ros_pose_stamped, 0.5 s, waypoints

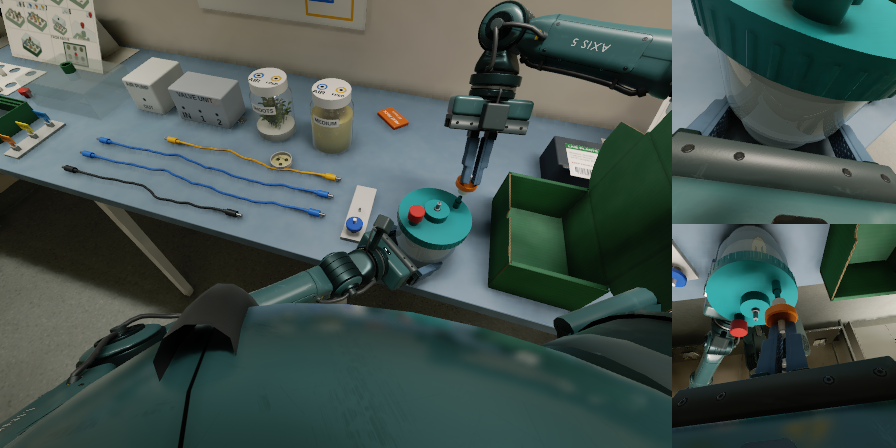R 380 -350 1049, -47 24 -85, -45 -89 0, 6. L 373 -290 871, 23 -90 -37, -97 -25 1, 97. Base. Head -18 54. Camera 99 -23 1415, 56 -18 -80, -31 -95 0
right_pose: {position: {x: 0.3800, y: -0.3503, z: 1.0492}, orientation: {x: -0.935, y: 0.225, z: 0.267, w: 0.063}}
right_gripper: {position: 0.0062}
left_pose: {position: {x: 0.3728, y: -0.2895, z: 0.8709}, orientation: {x: 0.657, y: -0.505, z: 0.441, w: 0.345}}
left_gripper: {position: 0.0965}
base: {forward: 0.0000, left: 0.0000, turn_left: 0.000}
head: {pan: -0.314, tilt: 0.935}

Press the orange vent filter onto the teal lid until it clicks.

right_pose: {position: {x: 0.3757, y: -0.3460, z: 1.0382}, orientation: {x: -0.935, y: 0.225, z: 0.267, w: 0.062}}
right_gripper: {position: 0.0000}
left_pose: {position: {x: 0.3727, y: -0.2896, z: 0.8708}, orientation: {x: 0.659, y: -0.505, z: 0.439, w: 0.345}}
left_gripper: {position: 0.0869}
base: {forward: 0.0001, left: -0.0001, turn_left: 0.000}
